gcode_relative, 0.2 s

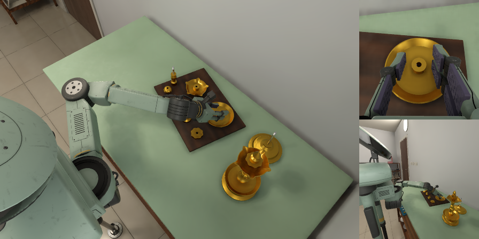R 762 10 56, 76 -13 -64, -17 -99 0, 42. Base. Camera 278 -312 901, 34 40 -85, 75 -66 -1

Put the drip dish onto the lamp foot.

G91 G1 X-0.7 Y0.0 Z-8.6
